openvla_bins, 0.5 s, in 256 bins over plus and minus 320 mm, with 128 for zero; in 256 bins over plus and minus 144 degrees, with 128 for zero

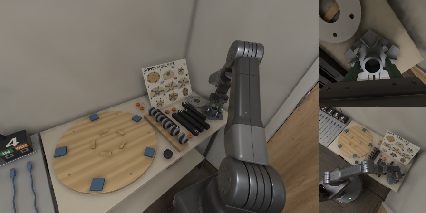R 388 20 1035, -9 79 60, 99 4 10, 65. Base. Camera 641, 9 -79 -61

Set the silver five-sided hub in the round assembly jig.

128 128 128 128 128 128 80 128 128 128
